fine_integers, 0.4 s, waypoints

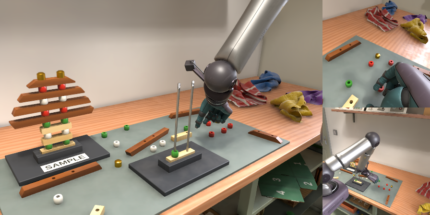R 542 -79 70, 41 8 -91, 17 -99 -1, 17, tips 15 25 124, 15 69 126, 7 43 74, -10 40 66, -22 39 60. Base. Camera 29 537 394, 71 -62 -33, -64 -77 4
54151,-7930,7026,-30123,-2494,-6647,1664,1514,2464,12422,1508,6919,12582,655,4339,7443,-1023,3991,6635,-2179,3855,5970,0,0,0

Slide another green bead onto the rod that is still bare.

59972,-10243,5842,-29834,-3845,-6677,1658,1507,2447,12421,1496,6875,12575,651,4349,7463,-1032,4015,6557,-2151,3854,5975,2,13,-1
